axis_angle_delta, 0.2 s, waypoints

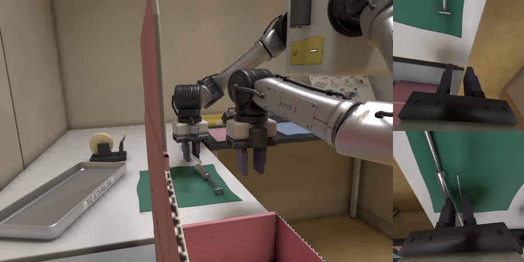R 429 18 64, 0 0 -100, 97 24 0, 17. L 311 245 102, 0 0 -100, -99 -13 0, 26. Base. Camera 464 819 313, -7 -97 -21, -100 7 -3

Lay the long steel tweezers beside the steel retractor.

right position: -1.5 5.2 -0.6; rotation: 0.00 0.00 -1.00 1.5; gripper: 0.0
left position: 0.0 0.0 0.0
